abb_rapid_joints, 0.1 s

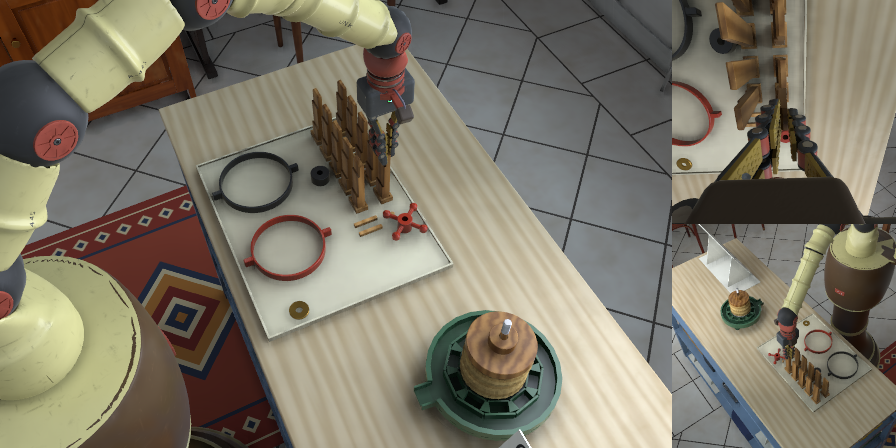R joints -4 44 21 70 -1 45 -71, 732 40 150, 0 0 -100, 97 -26 0, 8. Torso joints 381. Base. Camera 127 -645 1163, 34 48 -81, 78 -62 -5
MoveAbsJ [-3.9,44.2,20.8,69.5,-0.7,45.2,-70.6], vmax, fine, tool0;
g_MoveTo 7.8;
Set_torso [381.4];
Set_base [0.0,0.0,0.0];

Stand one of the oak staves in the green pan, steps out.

MoveAbsJ [-2.8,42.7,20.2,69.9,-0.6,47.1,-68.3], vmax, fine, tool0;
g_MoveTo 0.1;
Set_base [0.2,0.1,0.0];
